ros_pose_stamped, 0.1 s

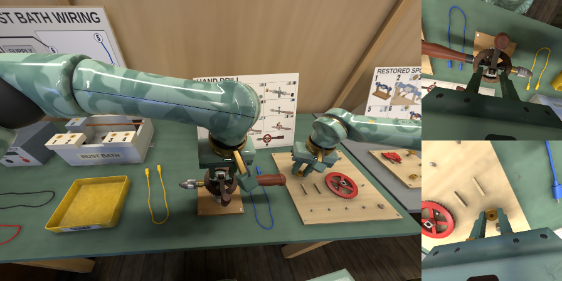R 396 -389 30, 0 0 -100, 45 89 0, 26. L 372 -87 149, 12 -1 -99, 11 99 0, 38. Base. Head -12 44. Camera 168 -17 474, 70 -14 -70, -20 -98 0
right_pose: {position: {x: 0.3963, y: -0.3889, z: 0.0297}, orientation: {x: -0.230, y: -0.973, z: 0.001, w: 0.001}}
right_gripper: {position: 0.0255}
left_pose: {position: {x: 0.3716, y: -0.0875, z: 0.1494}, orientation: {x: 0.055, y: 0.997, z: -0.002, w: 0.059}}
left_gripper: {position: 0.0383}
base: {forward: 0.0000, left: 0.0000, turn_left: 0.000}
head: {pan: -0.201, tilt: 0.768}

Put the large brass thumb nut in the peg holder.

right_pose: {position: {x: 0.3964, y: -0.3889, z: 0.0272}, orientation: {x: -0.230, y: -0.973, z: 0.000, w: 0.000}}
right_gripper: {position: 0.0175}
left_pose: {position: {x: 0.3711, y: -0.0870, z: 0.1396}, orientation: {x: 0.055, y: 0.997, z: -0.002, w: 0.059}}
base: {forward: -0.0001, left: 0.0000, turn_left: 0.000}
head: {pan: -0.199, tilt: 0.768}
